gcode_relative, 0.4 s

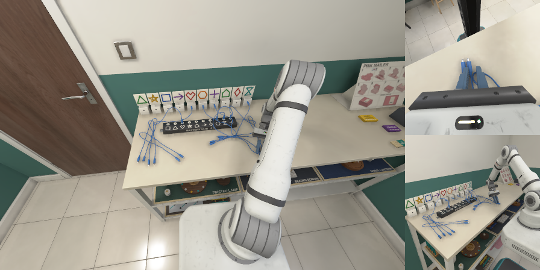R 421 -207 22, -60 22 -77, 35 94 -1, 16. Base. Camera 1 144 686, 64 -6 -76, -9 -100 0

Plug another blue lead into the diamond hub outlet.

G91 G1 X2.9 Y-1.3 Z6.8 A0.0 B0.0 C0.0 S19.0
